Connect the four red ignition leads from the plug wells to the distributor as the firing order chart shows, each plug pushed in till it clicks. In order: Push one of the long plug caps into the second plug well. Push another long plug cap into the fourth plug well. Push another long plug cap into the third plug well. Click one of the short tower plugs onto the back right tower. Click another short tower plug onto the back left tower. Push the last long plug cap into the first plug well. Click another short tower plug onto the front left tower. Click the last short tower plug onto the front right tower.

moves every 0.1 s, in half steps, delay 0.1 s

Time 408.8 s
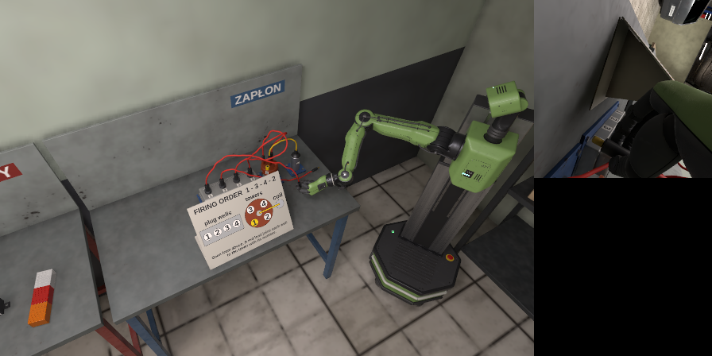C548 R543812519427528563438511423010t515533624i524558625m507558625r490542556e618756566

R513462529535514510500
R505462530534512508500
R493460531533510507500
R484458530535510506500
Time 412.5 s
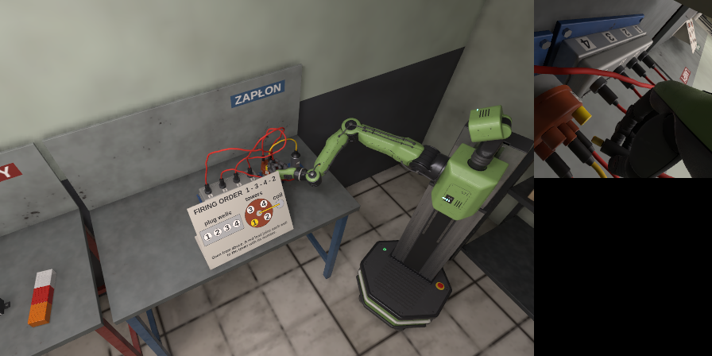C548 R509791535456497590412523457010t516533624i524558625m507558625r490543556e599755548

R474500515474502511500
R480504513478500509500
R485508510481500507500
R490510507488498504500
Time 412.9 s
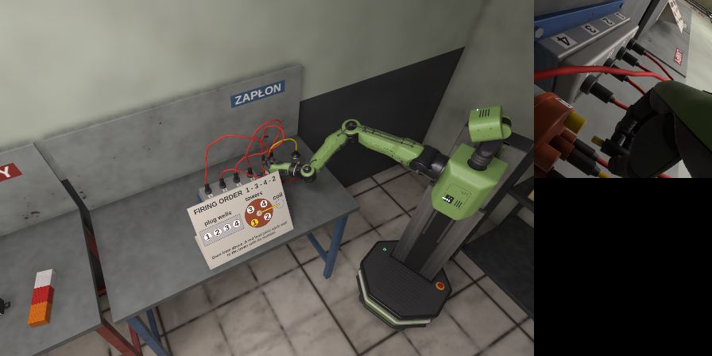C548 R504792538457510590411508456010t516533624i524558625m507558625r490543556e600757549

R495512503494496501500
R498508501
hold
hold
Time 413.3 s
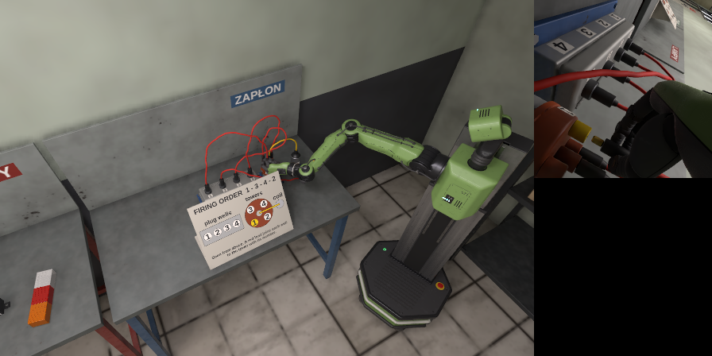C548 R502795539455515588411503454010t516533624i524558625m507558625r490543556e600757549

hold
hold
hold
hold
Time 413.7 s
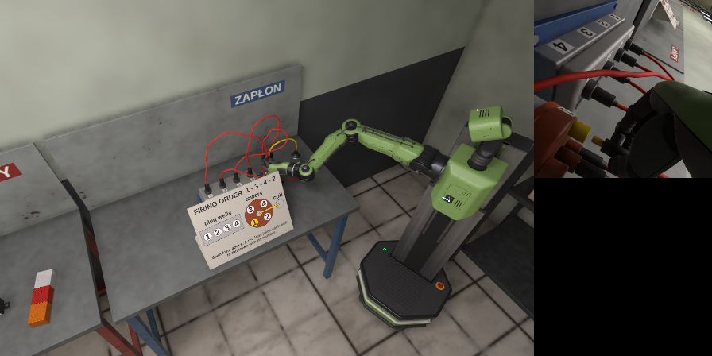C548 R502794539455515588411503454010t516533624i524558625m507558625r490543556e600757549

hold
hold
hold
hold
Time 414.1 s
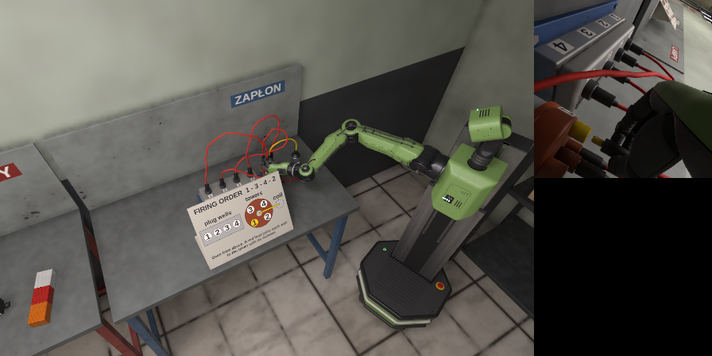C548 R502794539455515588411503454010t516533624i524558625m507558625r490543556e600757549

hold
hold
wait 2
Rt501518494
hold
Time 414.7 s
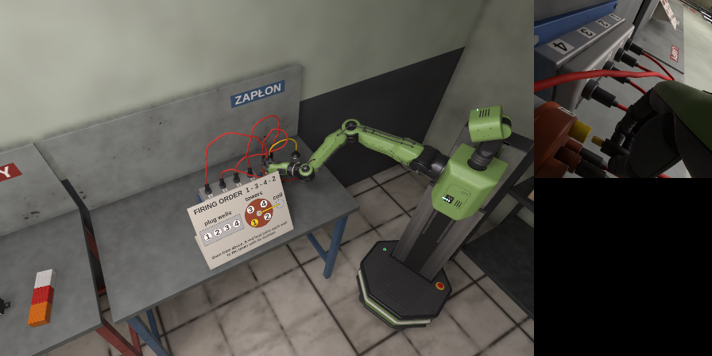C548 R502794539455515588411503454010t516533624i524558625m507558625r490543556e600757549

hold
hold
hold
R500500500
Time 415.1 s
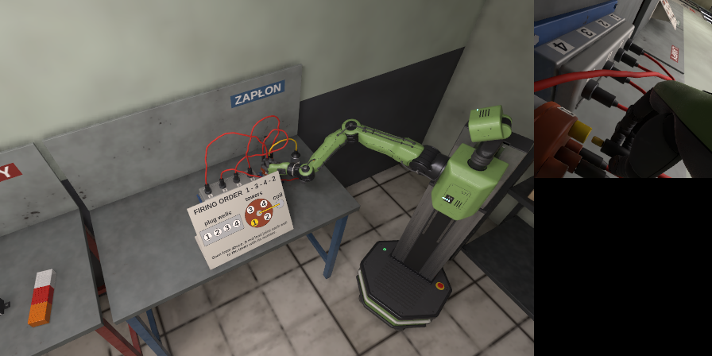C548 R502794539455515588411503454010t515533624i524558625m507558625r490543556e600757549

R502504499
R502506499
R502506499499500498500
R500506500
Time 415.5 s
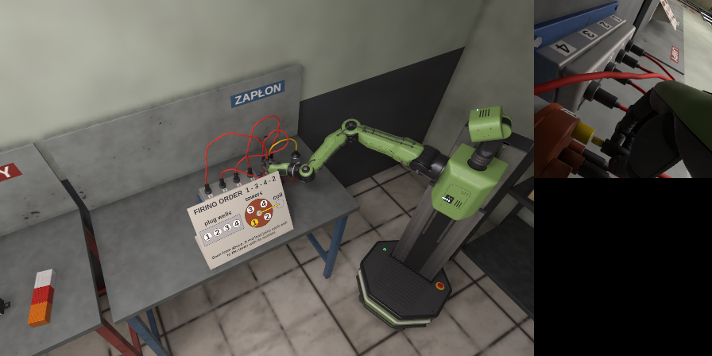C548 R502796539455515588411504454010t515533624i524558625m507558625r490543556e600757549

R500508500500498500500
R500508500
R502506499500498500500
R500508500
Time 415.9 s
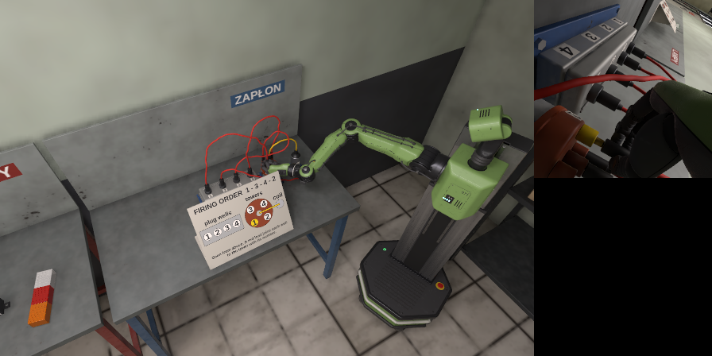C548 R502797539454515587412504453010t515533624i524558625m507558625r490543556e599756548

R500510500499498498500
R500510500
hold
hold
